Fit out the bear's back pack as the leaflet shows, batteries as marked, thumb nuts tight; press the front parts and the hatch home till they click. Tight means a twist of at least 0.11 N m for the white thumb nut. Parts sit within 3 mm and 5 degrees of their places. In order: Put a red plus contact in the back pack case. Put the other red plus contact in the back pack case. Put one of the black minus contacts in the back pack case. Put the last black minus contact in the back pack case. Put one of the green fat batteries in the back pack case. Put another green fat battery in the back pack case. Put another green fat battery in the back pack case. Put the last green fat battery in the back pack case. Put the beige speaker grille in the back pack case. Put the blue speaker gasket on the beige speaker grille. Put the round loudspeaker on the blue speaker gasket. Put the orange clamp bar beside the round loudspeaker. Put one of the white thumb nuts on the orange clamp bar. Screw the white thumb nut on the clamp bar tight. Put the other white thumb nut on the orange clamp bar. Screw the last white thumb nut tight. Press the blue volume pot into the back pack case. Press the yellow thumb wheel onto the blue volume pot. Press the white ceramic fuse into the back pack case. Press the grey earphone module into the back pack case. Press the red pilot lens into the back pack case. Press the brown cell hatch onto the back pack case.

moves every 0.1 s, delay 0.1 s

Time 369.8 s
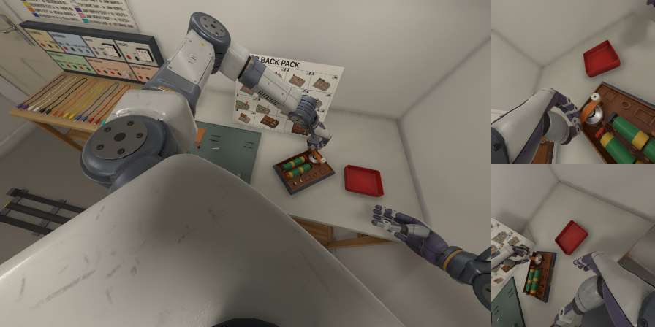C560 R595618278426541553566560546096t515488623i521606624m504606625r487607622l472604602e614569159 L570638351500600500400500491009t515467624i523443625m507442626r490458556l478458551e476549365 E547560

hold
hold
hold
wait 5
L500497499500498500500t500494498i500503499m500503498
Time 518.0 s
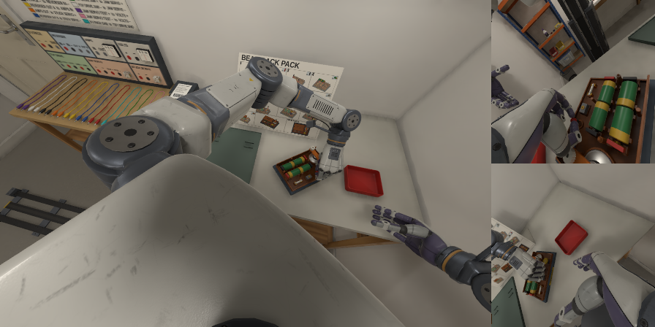C560 R595619278426541553566560546096t515488623i521606624m504606625r487607622l472604602e614569159 L571645324499600495524505597002t518466606i519444608m506455566r490458559l478459553e509566351 E547560

L499504501502500498500
L499506501
L499507500
L500506500
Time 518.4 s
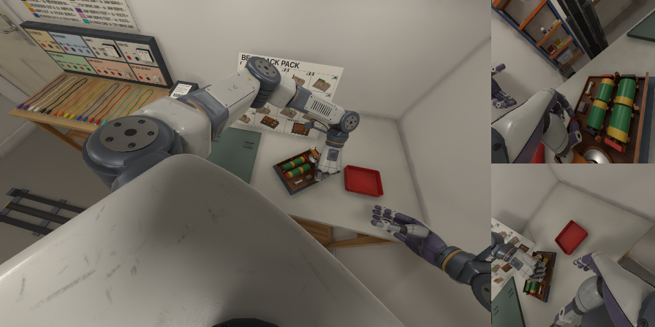C560 R595619278426541553566560546096t515488623i521606624m504606625r487607622l472604602e614569159 L571647325501600497524503597002t518466606i519444608m506455566r490458559l478459553e508566352 E547560

hold
L500501500
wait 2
L500501500t500496498i500504498
L500503500t500495498i500505498m500500499r500499499l500499499
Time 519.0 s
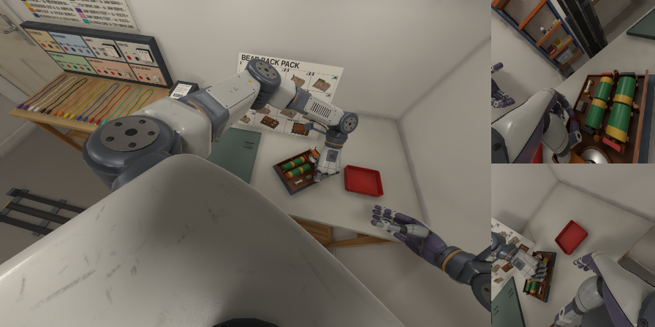C560 R595619278426541553566560546096t515488623i521606624m504606625r487607622l472604602e614569159 L571648325501600497524503597002t518466607i519444608m506455566r490458559l478459553e508567351 E547560

L500505500m500500498r500499498
L500506500t500494497i501506497l500499499
L500508500t500493497i501507497l500500499
L500509500t501492496i502508496m500500499r500500499
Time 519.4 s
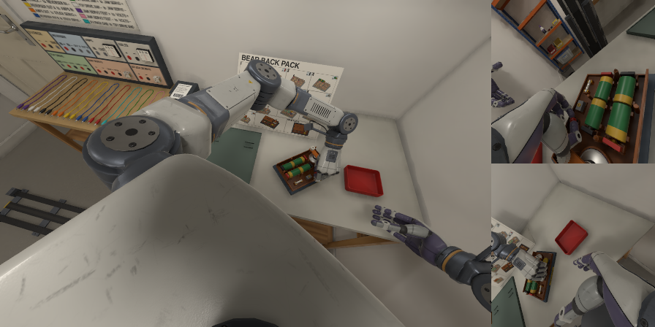C560 R595619278426541553566560546096t515488623i521606624m504606625r487607622l472604602e614569159 L571649325501600497524503597002t518466606i518443608m506455564r490457557l478458552e508568351 E547560

L500510500t501491496i502509495
L500511501t501490496i502510495e503502497
Lt500492497i501509496
L500507500t500495499i500506498m500500501
